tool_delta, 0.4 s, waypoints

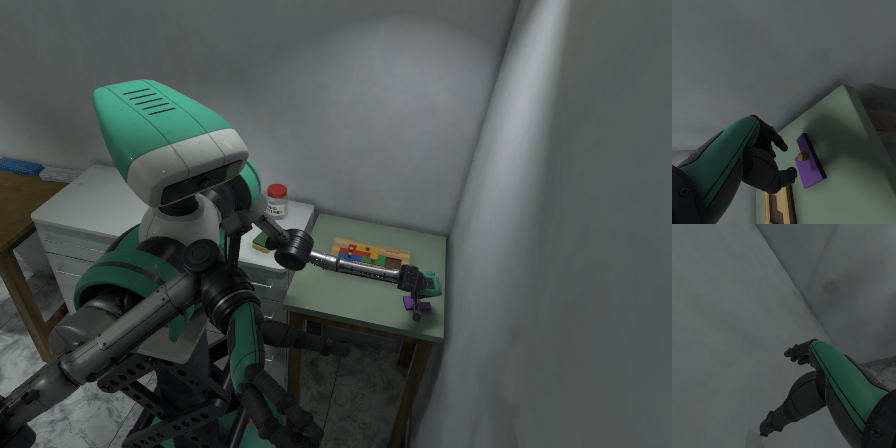R 26 446 291, 93 23 -28, -27 -8 -96, 96, tips 15 -12 123, 21 106 124, 4 106 125, -13 107 122, -28 104 102. L 354 1039 1021, -10 85 52, -98 0 -19, 15, tips 15 -26 124, 15 -69 126, 6 -43 74, -10 -40 66, -21 -39 59. Base. Camera 1097, 5 61 79, 100 -8 0

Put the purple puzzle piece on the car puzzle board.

R500500500 L513498523500501501500t500499500i500501500m500500500r500500500l500500500 B500500500
